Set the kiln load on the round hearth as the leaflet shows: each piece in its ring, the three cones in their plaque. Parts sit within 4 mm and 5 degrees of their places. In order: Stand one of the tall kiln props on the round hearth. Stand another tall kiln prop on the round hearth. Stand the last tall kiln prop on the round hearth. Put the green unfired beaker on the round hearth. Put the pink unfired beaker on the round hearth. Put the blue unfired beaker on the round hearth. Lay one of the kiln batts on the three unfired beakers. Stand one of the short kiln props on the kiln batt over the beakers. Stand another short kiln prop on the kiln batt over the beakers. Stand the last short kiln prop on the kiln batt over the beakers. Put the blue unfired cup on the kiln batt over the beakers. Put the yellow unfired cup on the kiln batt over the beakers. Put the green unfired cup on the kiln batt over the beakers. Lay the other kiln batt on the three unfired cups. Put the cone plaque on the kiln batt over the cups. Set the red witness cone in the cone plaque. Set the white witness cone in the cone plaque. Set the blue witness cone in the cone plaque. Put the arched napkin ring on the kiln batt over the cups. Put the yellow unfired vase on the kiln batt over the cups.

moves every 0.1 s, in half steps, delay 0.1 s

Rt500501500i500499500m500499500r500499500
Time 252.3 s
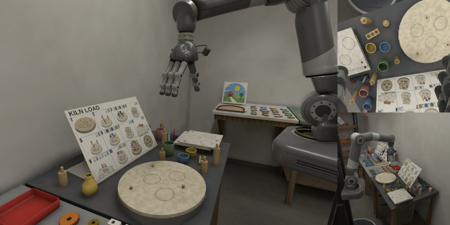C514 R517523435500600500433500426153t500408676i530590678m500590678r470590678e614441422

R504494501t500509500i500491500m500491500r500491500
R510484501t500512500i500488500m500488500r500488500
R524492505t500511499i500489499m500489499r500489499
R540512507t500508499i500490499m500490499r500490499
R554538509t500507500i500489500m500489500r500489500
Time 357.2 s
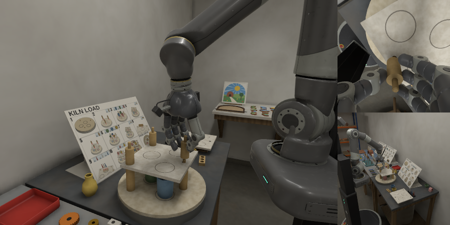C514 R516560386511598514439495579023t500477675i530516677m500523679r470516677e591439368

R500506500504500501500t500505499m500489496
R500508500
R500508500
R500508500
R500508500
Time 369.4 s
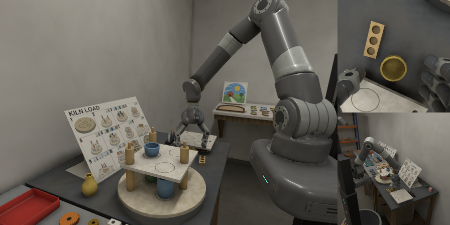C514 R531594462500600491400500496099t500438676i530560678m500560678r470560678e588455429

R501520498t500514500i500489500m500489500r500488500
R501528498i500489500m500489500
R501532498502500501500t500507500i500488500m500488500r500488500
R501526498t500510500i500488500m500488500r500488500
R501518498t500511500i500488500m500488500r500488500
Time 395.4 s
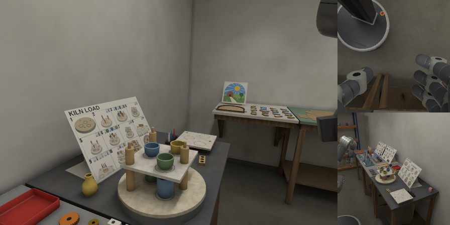C514 R577549294524596487464497407070t500452676i530545678m500546678r470545678e620455377

B459500508
B466500506
B474500506
B483500505
B491500502
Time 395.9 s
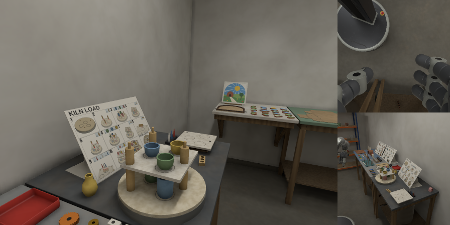C514 R594549279524596488467497406070t500452676i530545678m500546678r470545678e636455362

hold
hold
hold
hold
R493490510503506513500t500495500i500505500m500505500r500505500
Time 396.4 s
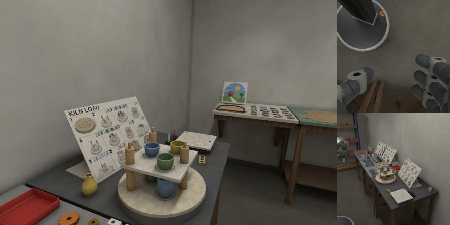C514 R595549278524596488467496406070t500452676i530545678m500546678r470545678e638455360

R483480524508510525500t500487500i500514500m500513500r500513500
R483482539512514530500t500479500i500521500m500521500r500521500
R482490551516518533500t500473500i500525500m500523500r500525500
R479494559519518535500t500481500m500517500e591462472
R481500574528520535500m500510499e569476484
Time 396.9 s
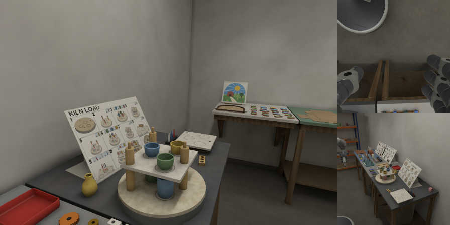C514 R589546289498600496456496410115t500430677i530569679m500568679r470569679e656445356

R478508592535524539500m500504499e549488495
R477514606539526540500e543490495
R480518617535526537500
R482524622531526531500
R483528626528526527500
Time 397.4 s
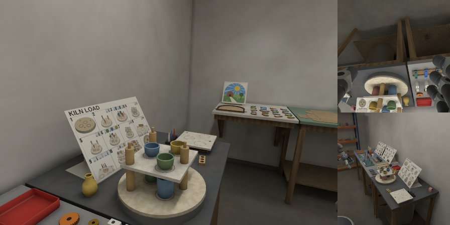C514 R583549317468590530436503423127t500424676i530574678m500575678r470575678e670441354

R485530627521528521500
R487530627512530518500
R489530628495534517500
R492532631479536517500e506506552
R493534635468540518500e515510571
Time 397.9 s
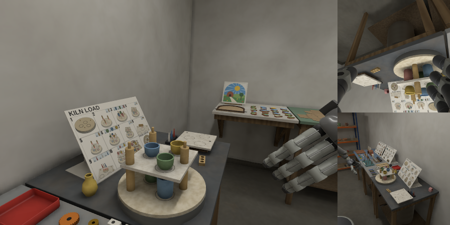C514 R579557352465581547416495446128t500424676i530574678m500575678r470575678e675440348

R494534631459544522500e526520592
R496534626453546526500e537530612
R500534627453546528500e548538619
R501534623452546530500
R502534617452546532500
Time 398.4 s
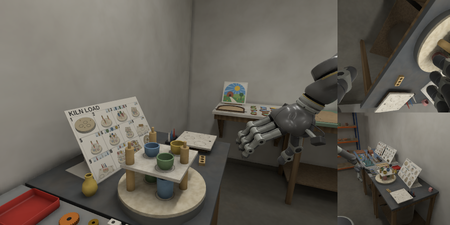C514 R578567387462589527408462493128t500424676i530574678m500575678r470575678e682446375

R504536618453544535500
R506538618454544537500
R506538618456544538500e573586589
R507540616456544540500e572594583
R509542617457544542500e569598571
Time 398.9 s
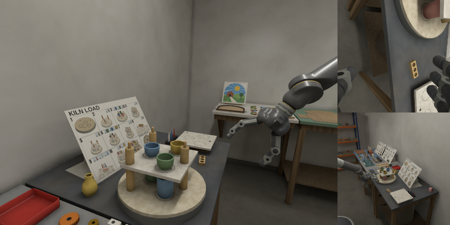C514 R578576418441580509433445550128t500424676i530575678m500575678r470575678e700465402

R508544619461544543500e560600560
R507546616460544545500e546596550
R507546614462542547500e533592545
R507546616466542549500e528598541
R506548612465542550500e510598538
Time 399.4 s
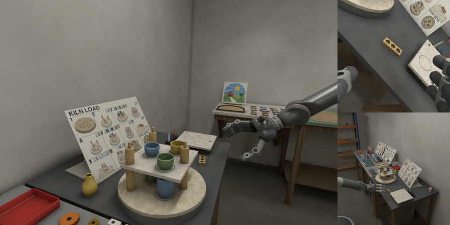C514 R579587450416553512484454587128t500424676i530575678m500575678r470575678e716493418

R501546608466540553500e494596536
R494544596470538556500e484602535
R488540580473534553500e483618531
R482534564476528547500e492632521
R480524542480520540500
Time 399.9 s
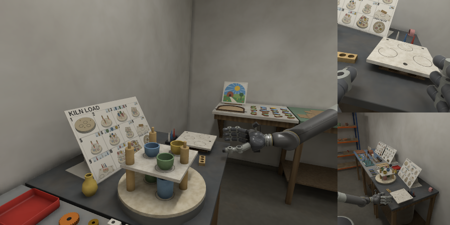C514 R578596477407515532530487594128t500424676i530575678m500575678r470575678e716521428

R479518523488510530500
R485512510493504519500
hold
R498504499
hold
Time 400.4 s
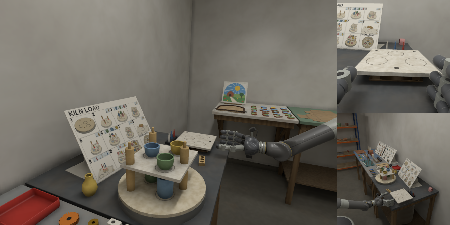C514 R574598482407500538538502593128t500424676i530575678m500575678r470575678e715541429

hold
hold
hold
R499500498
hold
R501500498
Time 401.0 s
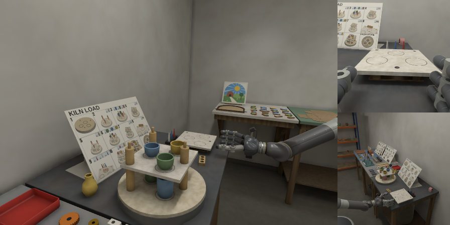C514 R574598481407500538538502592128t500424676i530575678m500575678r470575678e715542429

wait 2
Rr500493500
Rr500486502
Rr500486502
Rr500486501
Rr500486501
